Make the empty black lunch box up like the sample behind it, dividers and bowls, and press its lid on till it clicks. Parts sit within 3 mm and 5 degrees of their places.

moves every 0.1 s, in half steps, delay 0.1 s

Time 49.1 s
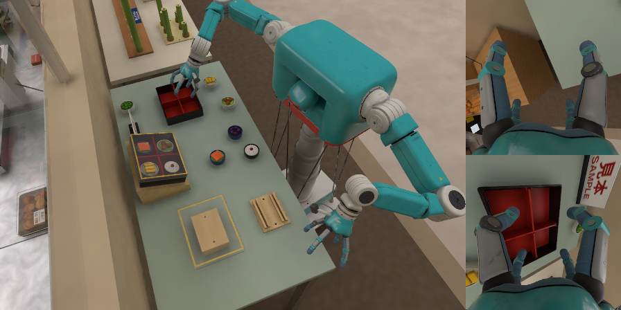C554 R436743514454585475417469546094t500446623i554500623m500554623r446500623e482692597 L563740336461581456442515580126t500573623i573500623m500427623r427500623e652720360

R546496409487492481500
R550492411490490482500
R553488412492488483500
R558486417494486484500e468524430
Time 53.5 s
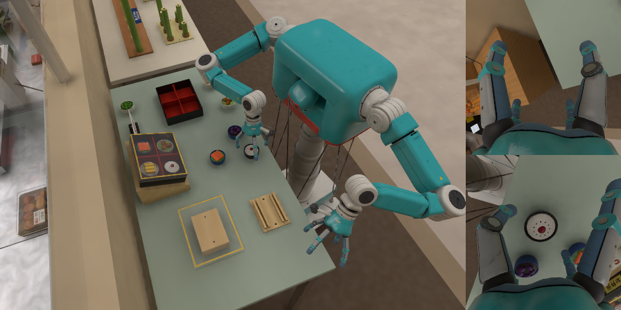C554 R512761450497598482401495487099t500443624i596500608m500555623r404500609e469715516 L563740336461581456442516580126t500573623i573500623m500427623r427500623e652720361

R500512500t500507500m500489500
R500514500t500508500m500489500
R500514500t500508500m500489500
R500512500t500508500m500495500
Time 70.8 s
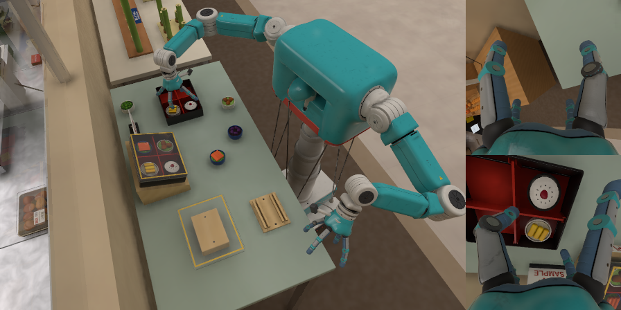C554 R431751510502600497473498404095t500446623i595500610m500554623r406500611e466697572 L563740336461581456442516580126t500573623i573500623m500427623r427500623e652720361

R604488524491522518500
R608494524491522509500
R608502524493522499500
R607506525495522489500
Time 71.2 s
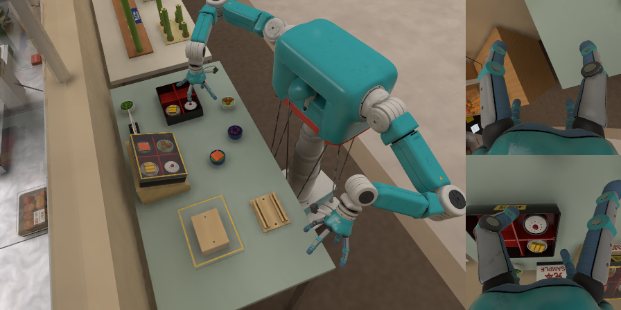C554 R454749516489599491458487410095t500446623i594500610m500554623r406500611e476689589 L563740336461581456442516580126t500573623i573500623m500427623r427500623e652720361

R601512523498522479500
R594518522502522472500
R580524520503518471500
R566526516504516473500
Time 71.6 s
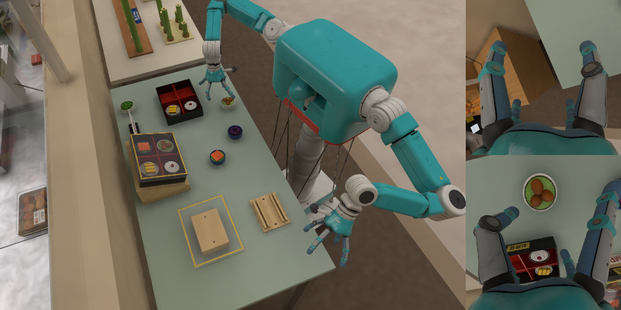C554 R477754521505599491441496420095t500445623i594500610m500554623r406500611e482685596 L563740336461581456442516580126t500573623i573500623m500427623r427500623e652720361

R548522511503512479500
R530516507502506486500
R515506504503502492500
R505500502
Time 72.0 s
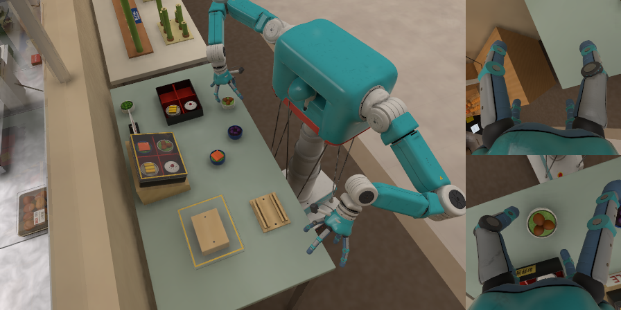C554 R485758523516598493436505423095t500445623i594500610m500554623r406500611e483686597 L563740336461581456442516580126t500573623i573500623m500427623r427500623e652720361

hold
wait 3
R499498498
R499500498
hold
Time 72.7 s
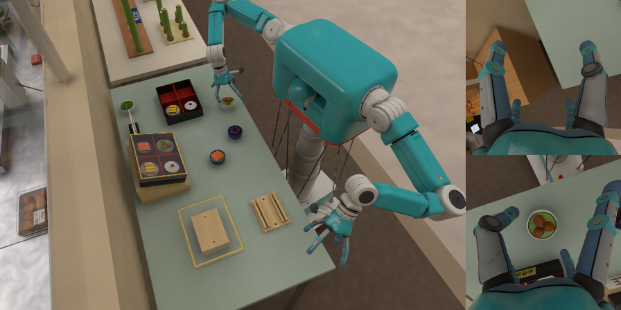C554 R485758523517598493436506423095t500445623i594500610m500554623r406500611e482687596 L563740336461581456442516580126t500573623i573500623m500427623r427500623e652720361

hold
hold
R503508501t500508500m500492500r498500498
R502522499t500512500m500488500
R502536499498500501500m500488500
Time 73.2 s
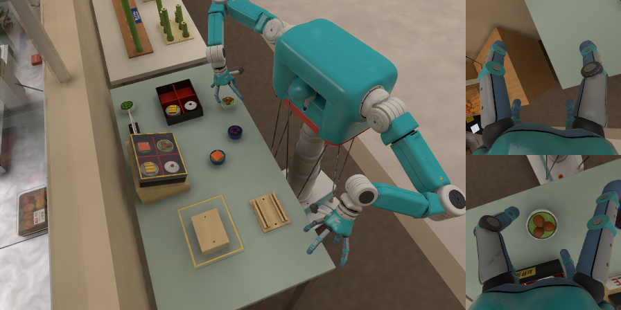C554 R485759523517598493436506423092t500447623i594500610m500553623r406500611e482687596 L563740336461581456442516580126t500573623i573500623m500427623r427500623e652720361

R503544501t500506500m500488500
R503538501t500504500m500494500
R502526499t500503500m500495500r497500497
R502512499t500505500m500496500
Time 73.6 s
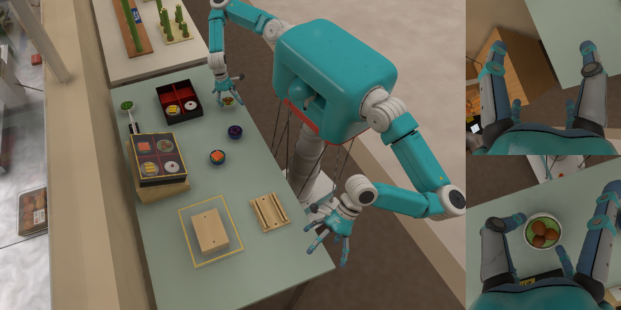C554 R485768522517598492436505423067t500459623i594500610m500539623r407500611e481694595 L563740336461581456442516580126t500573623i573500623m500427623r427500623e652720361

Rt500505500m500496500
R501498502t500501500m500499500
Rt500504499i501500499m500493499r497500498
R500496500t500507498i499500501m500488497r500500499
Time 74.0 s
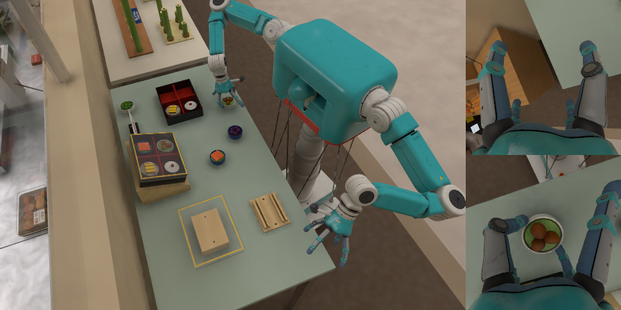C554 R485769522517598492436505423063t500461623i594500610m500538623r407500611e481694595 L563740336461581456442516580126t500573623i573500623m500427623r427500623e652720361

R500480500t500510498i496500504m500485496r503500503
R500462500500502500500i494500505r505500504
R498440501500508500500t500510498i494500505m500485497r505500504
R496426502500514500500i495500504r505500504
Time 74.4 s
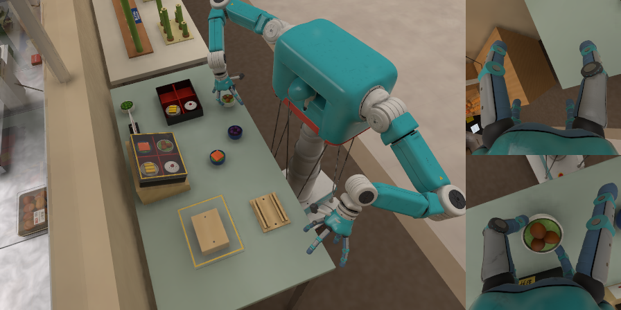C554 R485764522517598492435505424060t500462623i590500614m500536623r410500613e481692596 L563740336461581456442516580126t500573623i573500623m500427623r427500623e652720361

R490434503500522500500r506500504
R487452505500532500500
R484468508500536500500
R479474508500538500500i499500501r504500502
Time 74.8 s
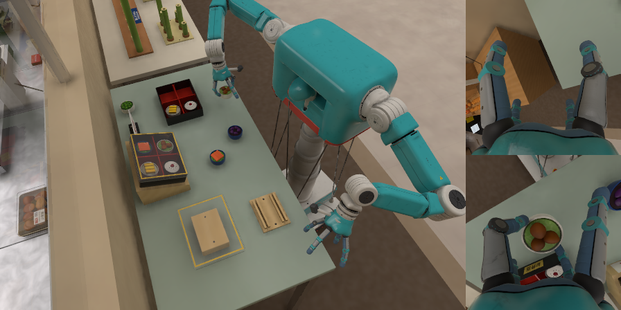C554 R483752523515598489421505438060t500462623i586500617m500536623r416500618e485682598 L563740336461581456442516580126t500573623i573500623m500427623r427500623e652720361

R478476509500538500500
R476478510500536500500r504500502
R476482510500536500500r504500502
R476484510500536500500
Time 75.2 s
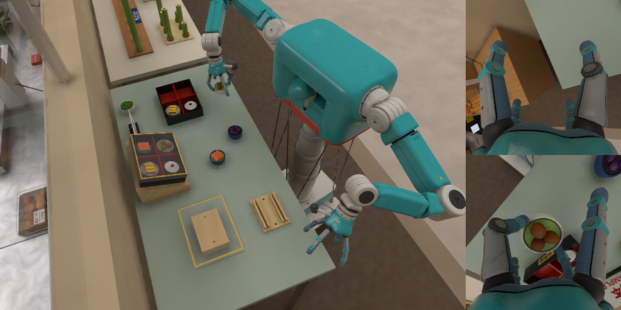C554 R478747525511598486407505463060t500462623i585500618m500536623r420500620e489676600 L563740336461581456442516580126t500573623i573500623m500427623r427500623e652720361

R476482510500536500500r503500501
R474482511500536500500
R474484511501536502500r502500501
R473486509500538500500
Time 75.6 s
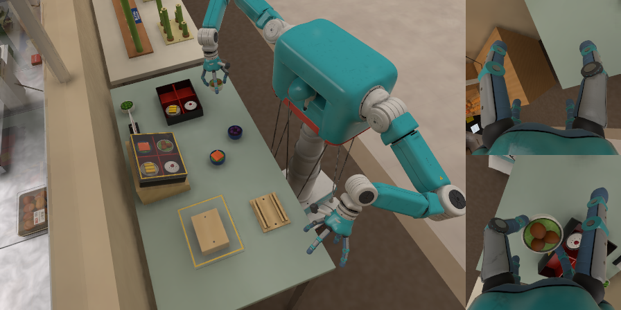C554 R472744527507598483401505490060t500462623i585500618m500536623r423500621e492672602 L563740336461581456442516580126t500573623i573500623m500427623r427500623e652720361

R471488510500538500500
R472490512500536500500
R474492511500536500500
R474494511500536500500
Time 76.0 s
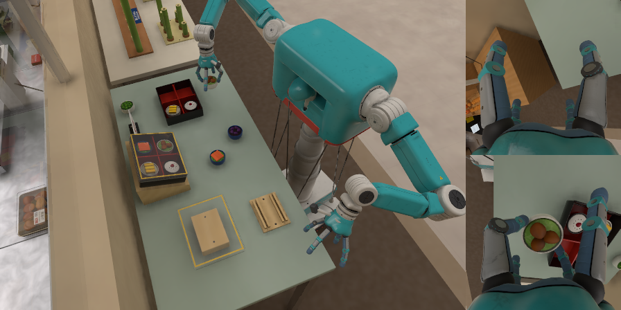C554 R466742529502598482402505518060t500462623i585500618m500536623r424500622e494670602 L563740336461581456442516580126t500573623i573500623m500427623r427500623e652720361

R471496513501536502500
R471500513501536502500
R471502510500536500500
R473504509500536500500
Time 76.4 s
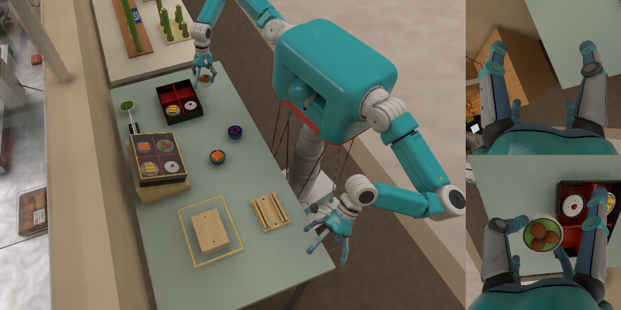C554 R459743532496598482411505545060t500462623i585500618m500536623r424500622e494669602 L563740336461581456442516580126t500573623i573500623m500427623r427500623e652720361

R474506511502538499500
R474506511500538500500
R474508511500536500500
R474510511500536500500
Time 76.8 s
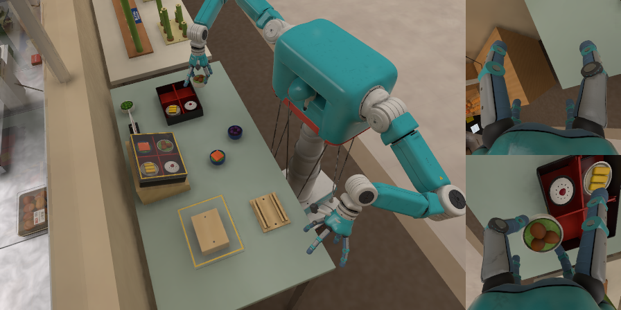C554 R453744534492598484427505568060t500462623i585500618m500536623r424500622e493671602 L563740336461581456442516580126t500573623i573500623m500427623r427500623e652720361

R474510511501536502500
R475510508501536502500
R475510508500536500500
R474510511500536500500
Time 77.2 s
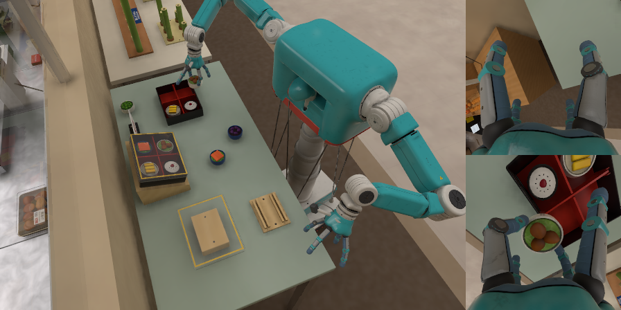C554 R447747536488598487448505586060t500462623i585500618m500536623r424500622e491674602 L563740336461581456442516580126t500573623i573500623m500427623r427500623e652720361

R474510511500536500500
R473510509500538500500
R473508509500538500500
R475508508500536500500e486512489
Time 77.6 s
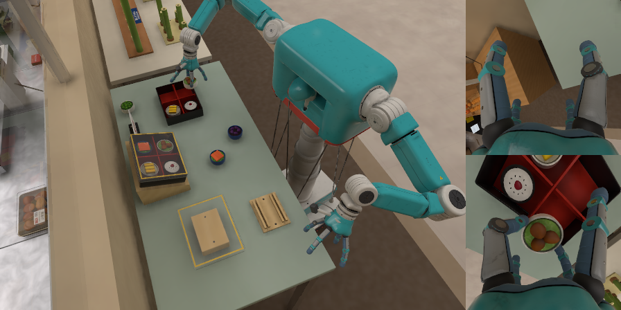C554 R440750538485598491475505597060t500462623i585500618m500536623r424500622e489677601 L563740336461581456442516580126t500573623i573500623m500427623r427500623e652720361

R474508511501536502500e489508492
R474508511501536502500
R476508510500534500500
R479506508500530500500
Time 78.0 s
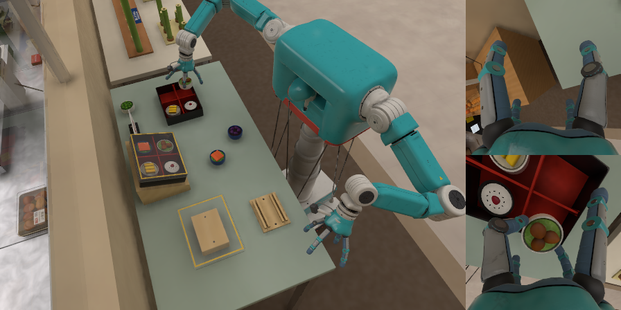C554 R435753540482598495502505600060t500462623i585500618m500536623r424500622e486680599 L563740336461581456442516580126t500573623i573500623m500427623r427500623e652720361

R485504505500522500500
R488502504500514500500
R496498502500506500500
hold
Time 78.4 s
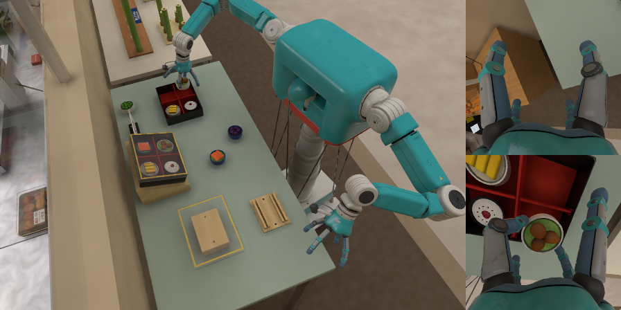C554 R431754541482598498517505598060t500462623i585500618m500536623r424500622e484683598 L563740336461581456442516580126t500573623i573500623m500427623r427500623e652720361

hold
hold
R501510502
R499524503
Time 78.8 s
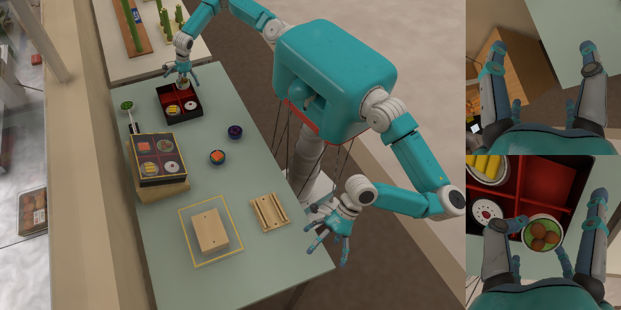C554 R431754541482598498517505598060t500462623i585500618m500536623r424500622e484683598 L563740336461581456442516580126t500573623i573500623m500427623r427500623e652720361

R501534502
R501538502
R503538501
R501534502
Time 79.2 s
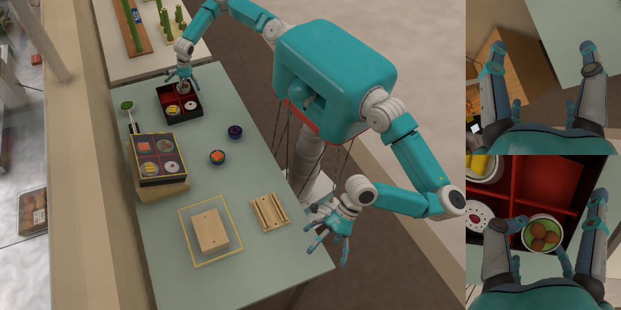C554 R431762541482598498517505598060t500462623i585500618m500536623r424500622e483686597 L563740336461581456442516580126t500573623i573500623m500427623r427500623e652720361

R501528502
R501520502
R503510501
hold
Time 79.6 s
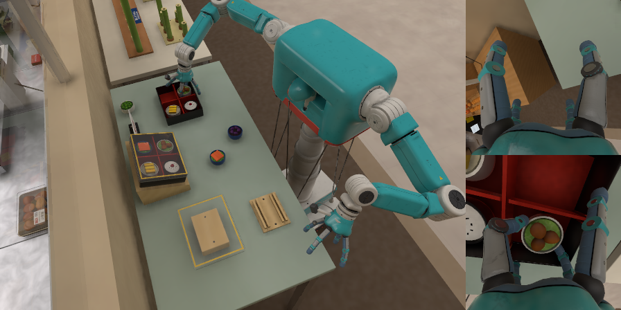C554 R431768542482598498517505598060t500462623i585500618m500536623r424500622e482689596 L563740336461581456442516580126t500573623i573500623m500427623r427500623e652720361

hold
R500498500
Rt500508498m500489497
Rt500503499m500496499
Rt500499500m500501500
Rt500498500m500502500
Rt500498500
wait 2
R501482502t500501500i503500498m500502500r494500497
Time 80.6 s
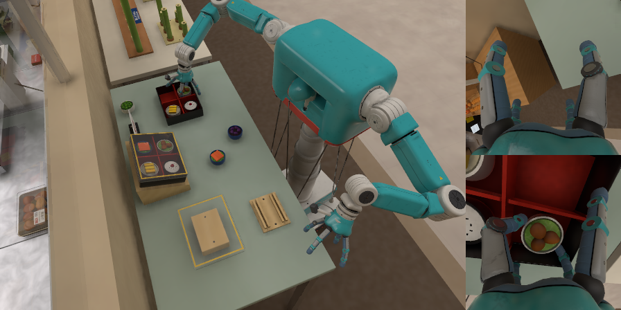C554 R431768542482598498517505598065t500459623i585500618m500538623r424500622e482690596 L563740336461581456442516580126t500573623i573500623m500427623r427500623e652720361

R500462500501498502500i506500496r488500493
R493442499501494506500m500501500
R482436500502488513500i504500497r489500493
R473444500503480519500i503500497r491500493
